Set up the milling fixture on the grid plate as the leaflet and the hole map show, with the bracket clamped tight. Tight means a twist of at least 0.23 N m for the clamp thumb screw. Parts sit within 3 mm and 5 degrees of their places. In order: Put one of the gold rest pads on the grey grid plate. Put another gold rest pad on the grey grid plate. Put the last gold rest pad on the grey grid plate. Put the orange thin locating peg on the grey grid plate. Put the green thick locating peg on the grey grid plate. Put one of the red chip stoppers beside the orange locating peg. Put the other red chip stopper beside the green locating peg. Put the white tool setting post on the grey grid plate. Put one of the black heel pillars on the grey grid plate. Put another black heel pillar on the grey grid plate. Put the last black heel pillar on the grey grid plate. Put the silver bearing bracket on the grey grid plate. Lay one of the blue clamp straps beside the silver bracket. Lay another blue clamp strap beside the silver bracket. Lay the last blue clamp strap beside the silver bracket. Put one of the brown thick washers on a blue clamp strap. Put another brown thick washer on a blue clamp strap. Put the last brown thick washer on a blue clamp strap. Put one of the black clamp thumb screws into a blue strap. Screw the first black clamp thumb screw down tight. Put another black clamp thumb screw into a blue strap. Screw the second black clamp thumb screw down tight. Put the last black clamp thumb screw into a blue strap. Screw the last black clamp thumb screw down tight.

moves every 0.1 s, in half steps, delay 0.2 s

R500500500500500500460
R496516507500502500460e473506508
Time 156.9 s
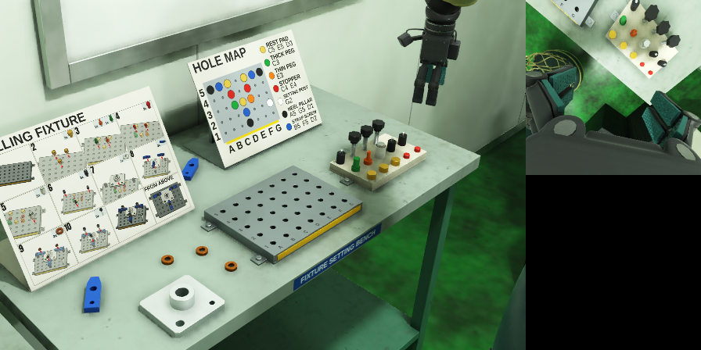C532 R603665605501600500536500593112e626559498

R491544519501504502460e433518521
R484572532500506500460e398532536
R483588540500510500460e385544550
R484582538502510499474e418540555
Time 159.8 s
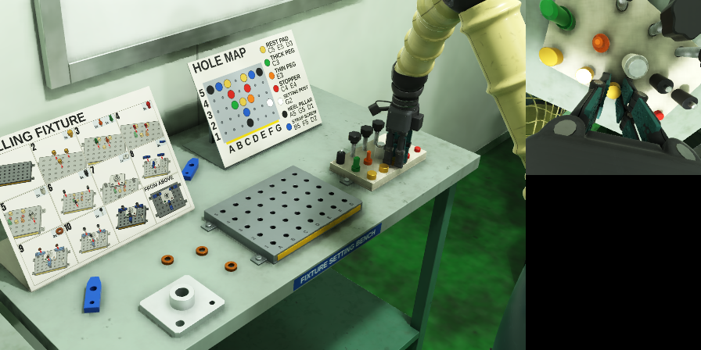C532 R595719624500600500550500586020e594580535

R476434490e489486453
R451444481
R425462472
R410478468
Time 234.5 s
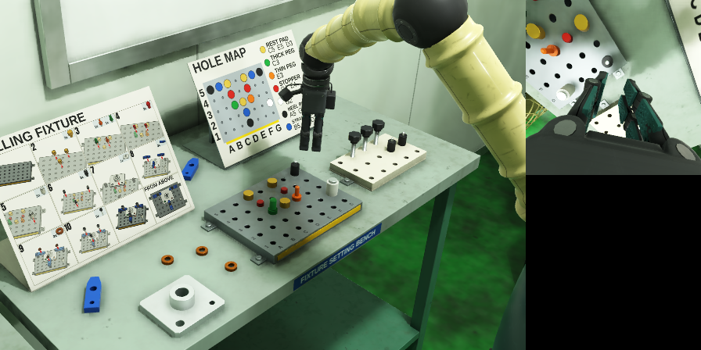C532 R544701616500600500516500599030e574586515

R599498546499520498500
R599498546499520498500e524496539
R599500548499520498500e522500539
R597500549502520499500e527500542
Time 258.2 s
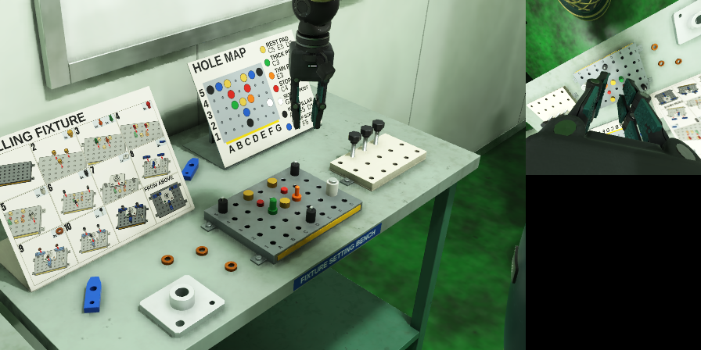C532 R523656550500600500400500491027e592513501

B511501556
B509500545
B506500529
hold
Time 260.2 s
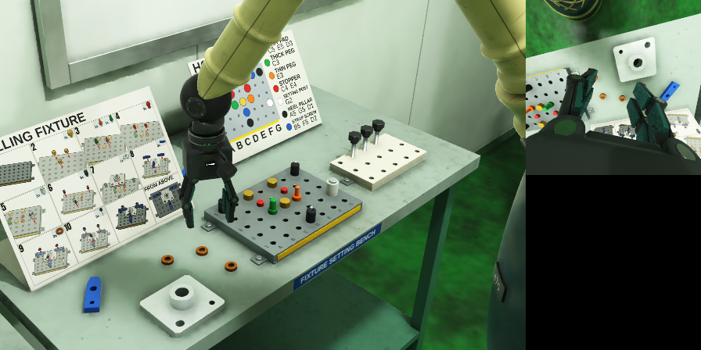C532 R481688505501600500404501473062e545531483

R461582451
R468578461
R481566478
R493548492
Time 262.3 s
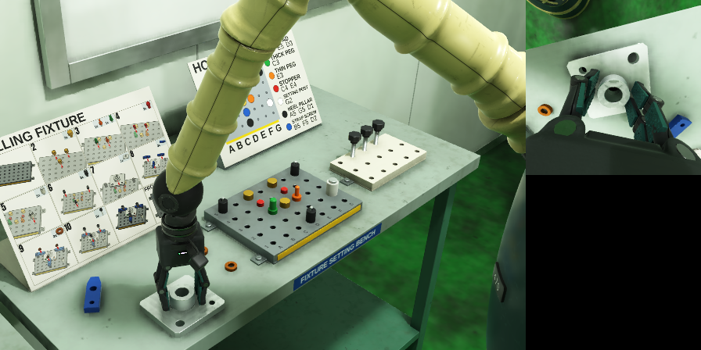C532 R472721494500600500404500472046e523556480

R500500500500500500490
R500500500500500500490
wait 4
R501470502
R504438507
R513414523e548438501
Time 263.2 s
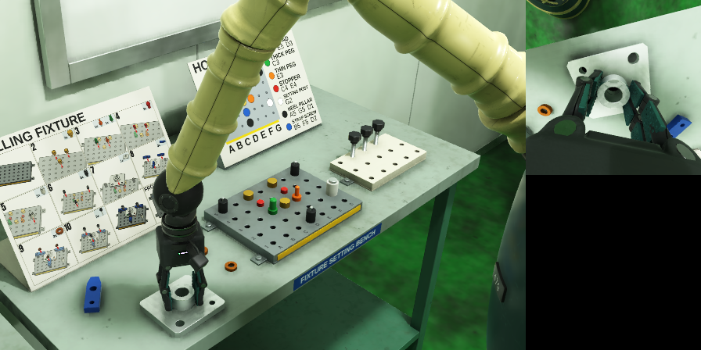C532 R472721494500600500404500472046e523556481

R525410545
R537430569500502500500
R544456587
R551476596e528474569
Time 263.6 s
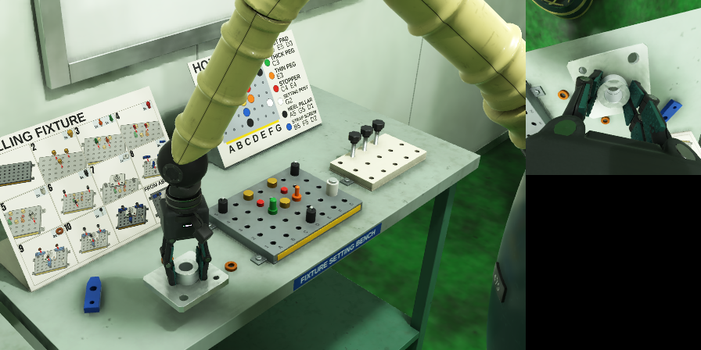C532 R475705501500600500404500472046e534542485

R552484600e526480567
R553488597e524486570
R553488597e529486571
R554488599502502499500e531488570
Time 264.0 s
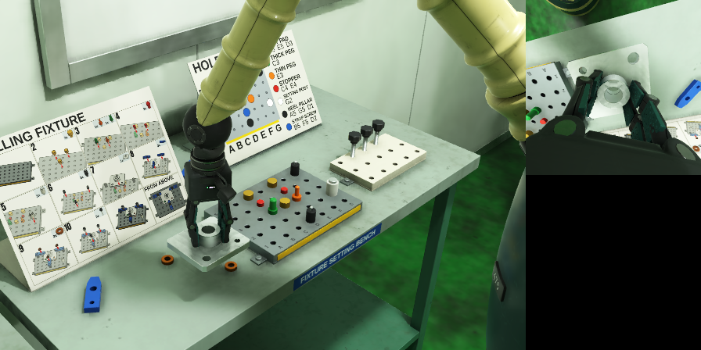C532 R484701519500600500404500473046e539538497

R552488600e533490570
R551488598e533492570
R551486598e536492567
R553488597e538494566
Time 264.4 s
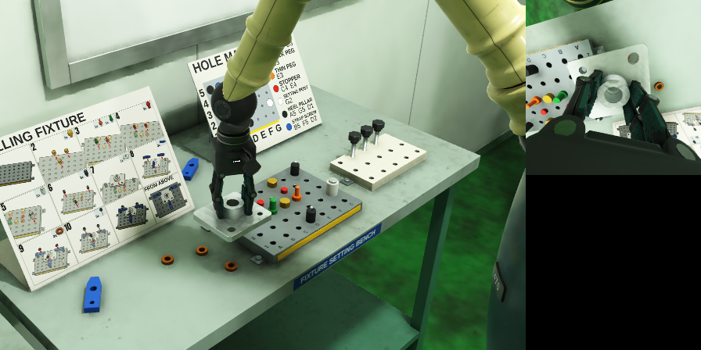C532 R495699540500600500403500474046e545535513

R553488597500502500500e540496566
R551488598e537500564
R551492596e537502562
R542500581e528508554
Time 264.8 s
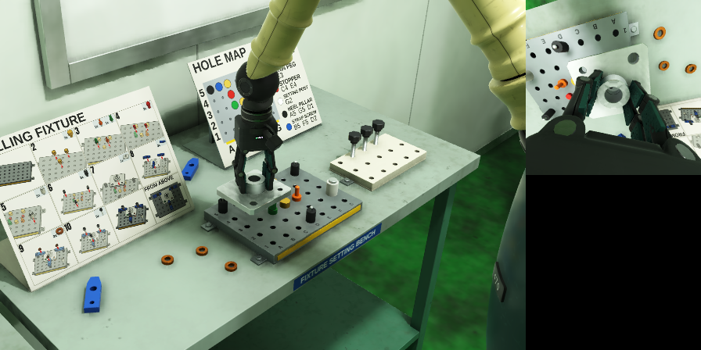C532 R507697564500600499403500475046e555534532

R534510561
R518522534
R505530511
R499522498
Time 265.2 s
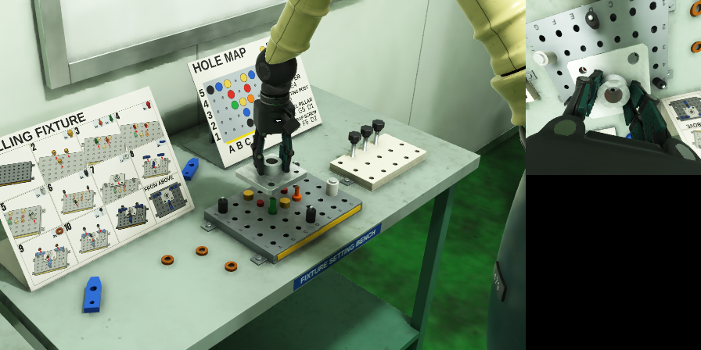C532 R516699580500600499403500475046e560536543

R499508496
R501500498
hold
hold
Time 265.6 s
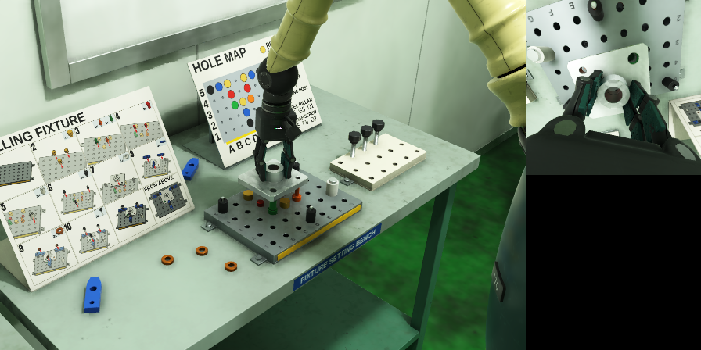C532 R516704581500600500403500475046e557539544

R499496498
hold
hold
hold
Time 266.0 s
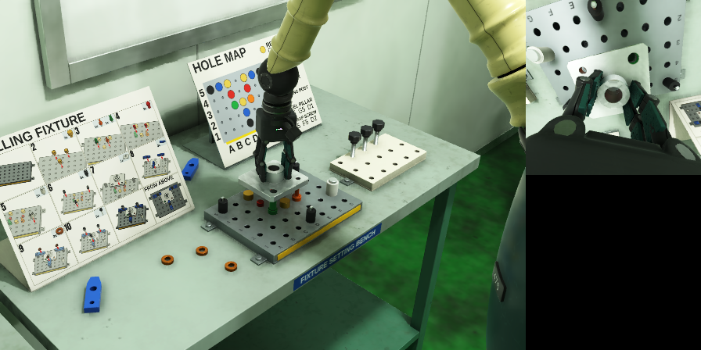C532 R516704581500600500403500475046e557539545

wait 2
R501498498
R501502496
R501506496
R501506498
R501504498
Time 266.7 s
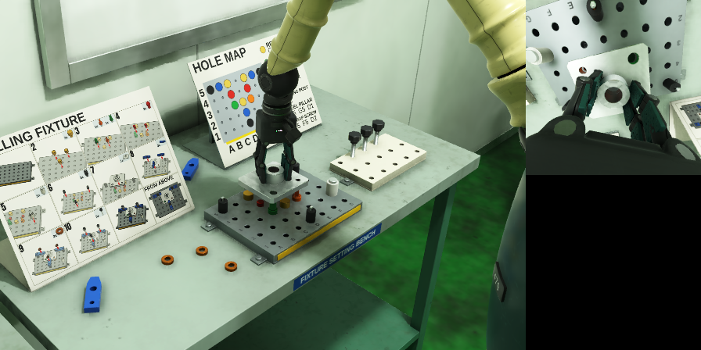C532 R516705580500600500403500475046e557540545

R499504498
R499506498
R501508498
R501508498
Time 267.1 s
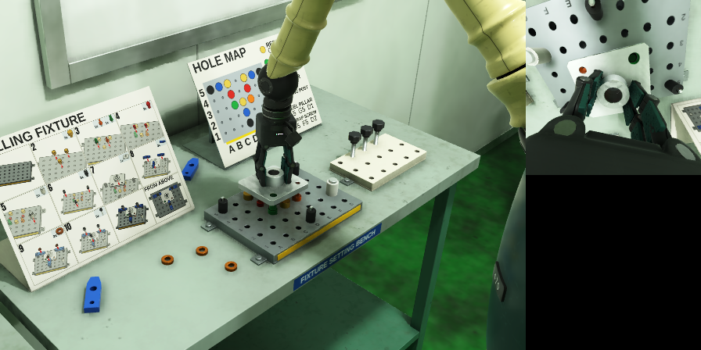C532 R516707581500600500403500475046e556541546

R501510498
R501506496500500500500
R501504496
R501506496
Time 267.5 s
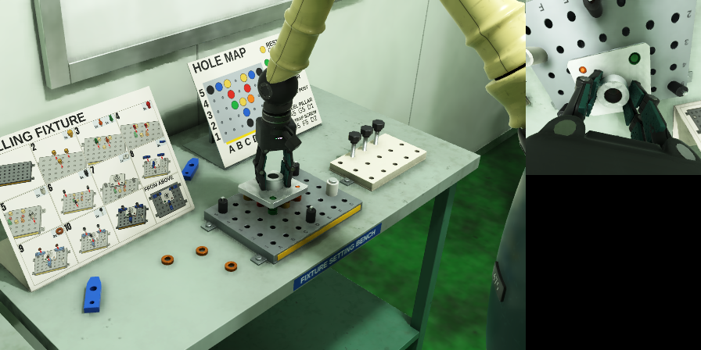C532 R516710581500600500403500474046e555543547

R501508496500500500500
R501508498
hold
hold
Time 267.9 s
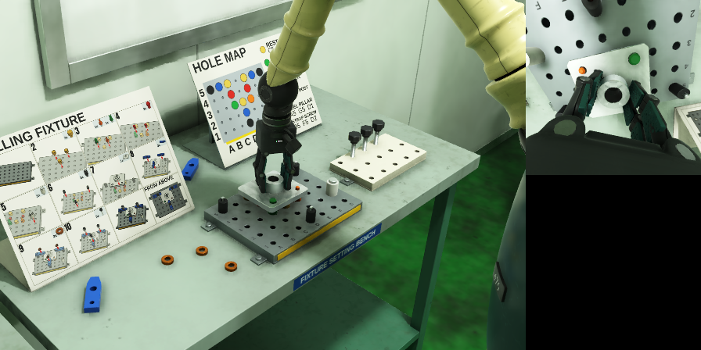C532 R516711580500600500403500474046e554544547

R499502498500500500515
R499500498500500500510
hold
R502496499
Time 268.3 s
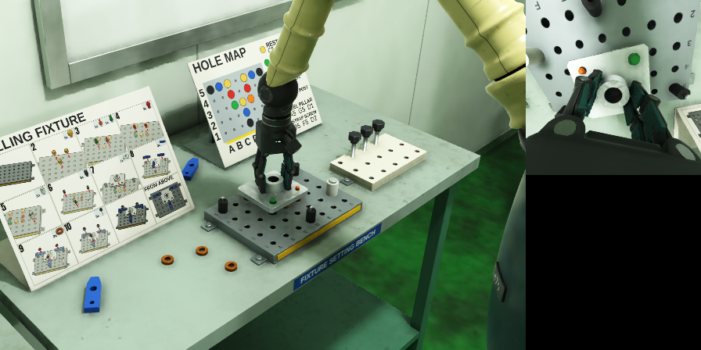C532 R516711580500600500403500474056e554544547

R502494499
R500488500
R499474498
R496460493e512474476
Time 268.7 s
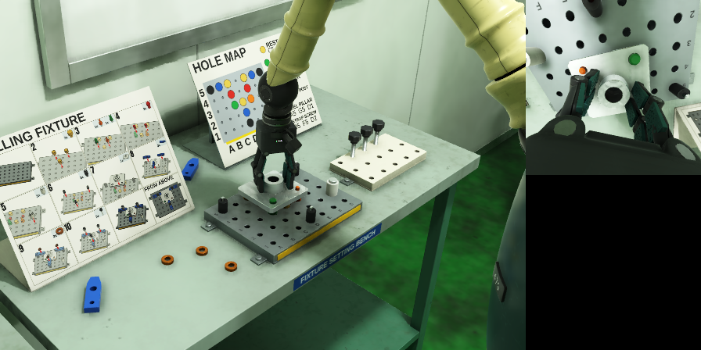C532 R516711580500600500403500474056e554544547

R479462477500502500500e497478461
R454472457e480488452
R433486440500502500500e465498444
R424494430500502500486
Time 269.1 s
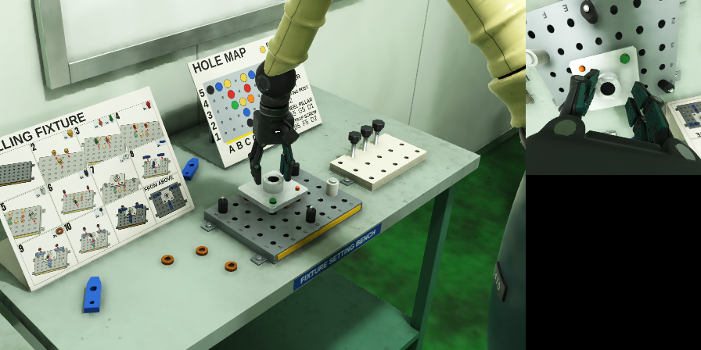C532 R513704577500600500403500475056e556539543

R420498423500504500500
R417498422
R418500424498502501500
R418500426498504501500e455516438
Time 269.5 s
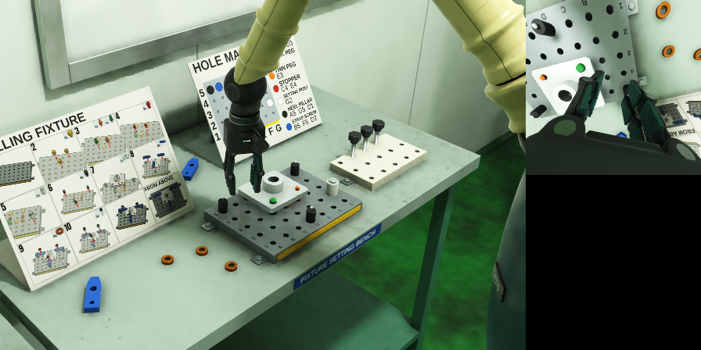C532 R494703560501600501403501477042e544541526

R418502426
R418500424501502502500
R420500423501504502500
R418498424e465524435
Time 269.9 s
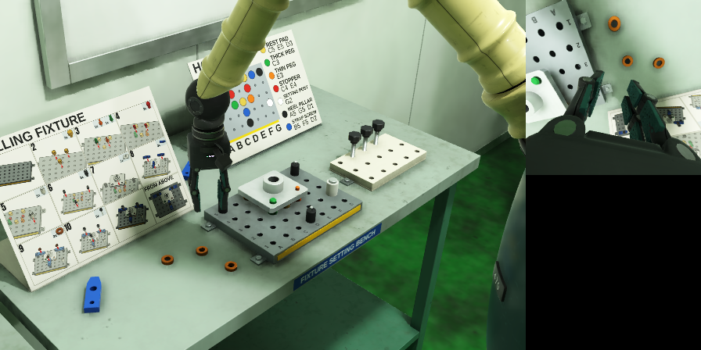C532 R479703546501600500402501479042e537544515

R420502423498502501500e465528437
R418502424498502501500
R418502424500504500500
R418498426501504502500
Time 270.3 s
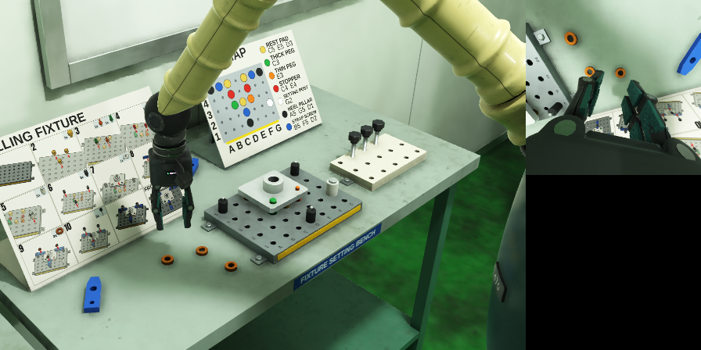C532 R462703529501600500402501481042e529549501

R420500425
R420502423499502502500e472540446
R420510425498504501500
R423522429500504500500
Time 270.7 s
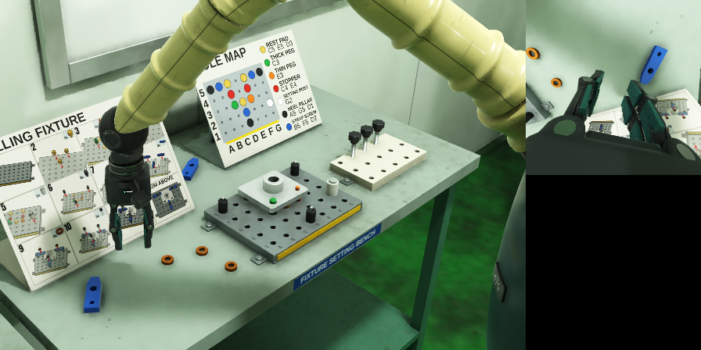C532 R442704511500600500401500484042e521559485

R438542445
R458558462501502502500
R480562481499502502500
R494554493e481538499
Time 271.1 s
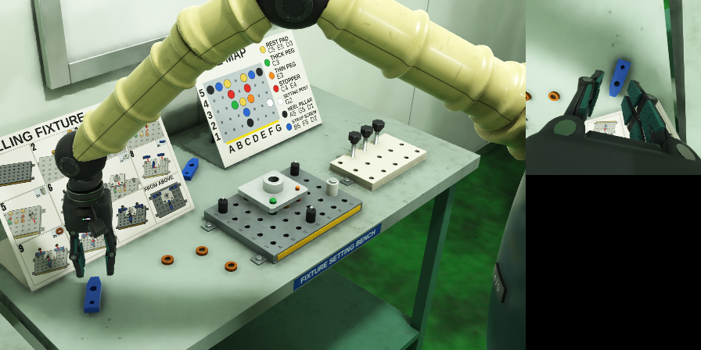C532 R429710499501600501401501486042e515568478

R502534499
R502514499
hold
R501500502
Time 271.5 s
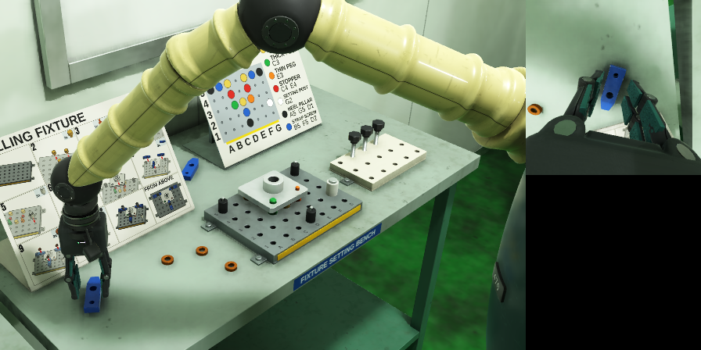C532 R428720497501600500401501486042e511577477

hold
hold
R502522501
R503540503500500500460
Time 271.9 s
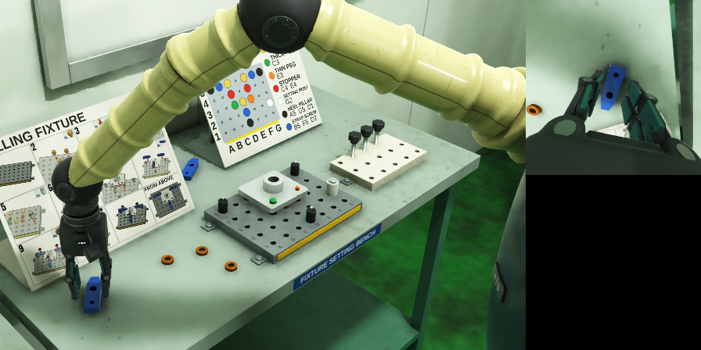C532 R428720498500600500401500486042e511577478

R501534504500500500460
R499512502500500500462
hold
hold
